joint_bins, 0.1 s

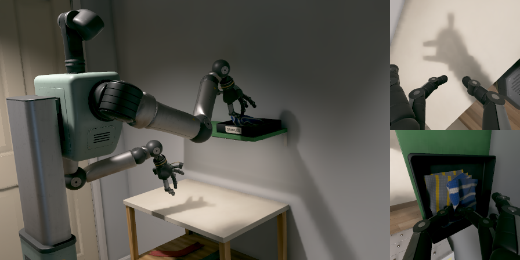R joints 62 0 -32 74 50 -113 -23, 746 -111 437, 45 -1 -89, 89 3 45, 0, tips 0 -9 144, 23 78 145, 0 8 145, -23 78 145. L joints 4 7 -18 106 0 -84 50, 551 151 98, 40 0 -92, -79 -51 -34, 28, tips 0 23 145, 23 -102 129, 0 -22 146, -23 -103 129. Torso joints 846. Base. Camera -576 -1282 701, 66 73 -18, 74 -67 -6

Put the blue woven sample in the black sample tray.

126 129 126 131 129 127 129 0 128 128 128 128 128 128 128 128 128 128 128 128 128 128 128 128 128 128 128 57 128 128 128 128 128 128 128 128 128 128 128 128 128 128 128 128
